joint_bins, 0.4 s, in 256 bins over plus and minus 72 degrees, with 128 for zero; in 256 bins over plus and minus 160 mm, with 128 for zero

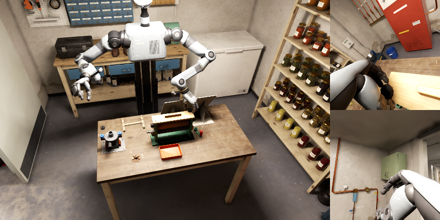R joints -11 60 5 122 -8 -41 104, 593 -421 557, 81 14 -56, 51 -63 59, 19, tips 16 22 123, 26 70 125, 6 44 75, -13 40 67. L joints 26 60 -63 123 14 -94 116, 475 236 252, 0 1 -100, -69 -72 -1, 40, tips 17 -18 123, 26 -75 124, 6 -76 125, -13 -40 66. Torso joints 918. Base. Camera 1579 -204 1288, -73 17 -66, 22 98 1

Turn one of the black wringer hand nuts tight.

128 128 128 128 128 128 128 50 128 128 128 128 128 128 128 128 128 128 128 128 128 129 128 129 127 130 127 85 128 125 128 128 132 128 128 133 128 128 128 128 128 128 128 128
